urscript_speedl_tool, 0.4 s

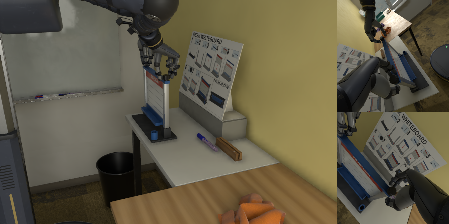R -11 308 1166, 0 100 -1, 77 1 64, 35, tips 15 22 125, 24 72 126, 7 72 125, -10 41 58, -22 41 53. L -104 307 1409, -1 100 1, -40 -1 91, 34, tips 15 -22 124, 24 -72 126, 6 -70 125, -10 -40 58, -22 -41 53. Camera 571, 0 36 93, 100 0 0

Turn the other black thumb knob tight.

speedl(in_tool([-0.001, -0.003, 0.000, 0.00, 0.00, -1.18]), a=5) # right
rq_move(160) # right
set_thumb([0.000, 0.000, 0.000]) # right
set_index([-0.002, -0.002, 0.000]) # right
set_middle([0.000, 0.000, 0.000]) # right
set_ring([0.000, 0.000, 0.007]) # right
set_little([0.002, -0.005, 0.010]) # right
speedl(in_tool([0.003, 0.000, 0.000, 0.00, 0.01, -1.18]), a=5) # left
rq_move(163) # left
set_thumb([0.000, 0.000, 0.000]) # left
set_index([0.000, 0.003, -0.002]) # left
set_middle([0.000, 0.000, 0.000]) # left
set_ring([0.000, -0.001, 0.008]) # left
set_little([0.002, 0.005, 0.010]) # left
